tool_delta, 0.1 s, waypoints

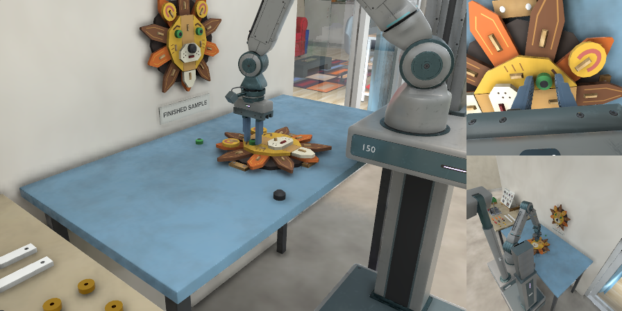R 54 432 1139, 0 100 1, -76 0 65, 32. Base. Camera 1302, 0 39 92, 100 1 0

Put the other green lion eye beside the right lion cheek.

R500500496501500500500 B500500499
